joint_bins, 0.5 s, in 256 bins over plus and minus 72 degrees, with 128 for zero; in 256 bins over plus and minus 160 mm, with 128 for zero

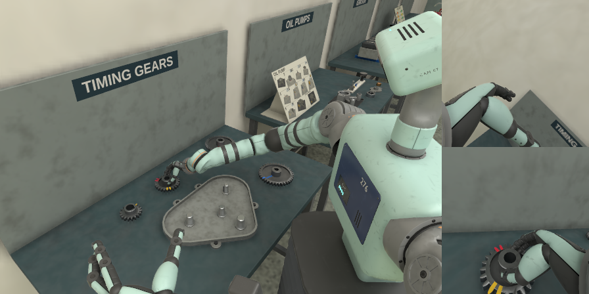R joints 24 47 -29 75 22 -59 136, 572 -452 28, 57 19 -80, 32 -95 0, 35, tips 13 16 104, 20 64 105, 6 63 105. L joints 23 94 -11 122 106 -4 87, 464 238 496, 25 -97 3, -97 -25 1, 81, tips 13 10 103, 18 -89 104, 3 -89 105. Torso joints 357. Camera 366 483 805, 0 -83 -55, -100 -1 2

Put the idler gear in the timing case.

127 130 130 133 132 124 127 63 128 128 128 128 128 128 128 128 128 127 128 129 128 128 128 128 255 128 128 128 128 128 128 128 128 128 128
